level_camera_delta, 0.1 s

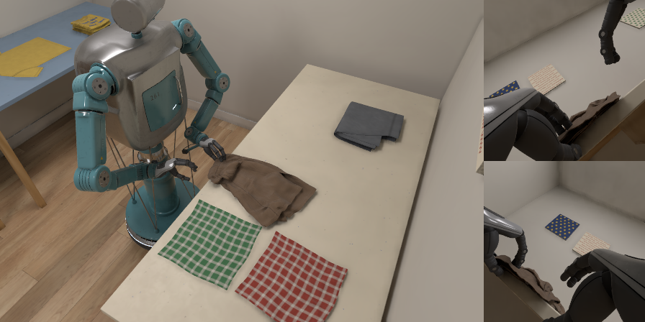R -209 1056 986, 88 47 -9, 47 -88 -5, 63, tips 15 8 124, 21 86 125, 4 86 125. L -88 1068 1075, 60 44 -67, -30 90 33, 23, tips 15 -26 125, 21 -64 126, 4 -65 126. Base. Camera 1852, 0 71 71, 100 0 0

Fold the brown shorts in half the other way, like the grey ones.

R500500500500500500499t500500500i500500500m500500500 L500500500500500500490t500495500i500506500m500506500 B500500500
